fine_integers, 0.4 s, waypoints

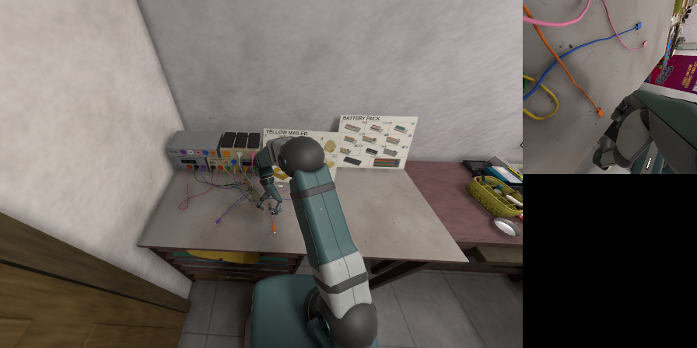R 414 169 69, -67 38 -64, -19 -92 -35, 22, tips 17 21 106, 17 73 107, 6 44 74. Base. Camera 19 176 757, 68 3 -74, 4 -100 0
41379,16941,6892,-25310,622,10396,2217,1694,2111,10624,1677,7268,10745,640,4388,7439,0,0,0

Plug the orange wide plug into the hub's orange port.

38442,13289,3404,-26766,7231,11316,2202,1695,2114,10613,1620,7264,10722,640,4389,7450,0,0,1
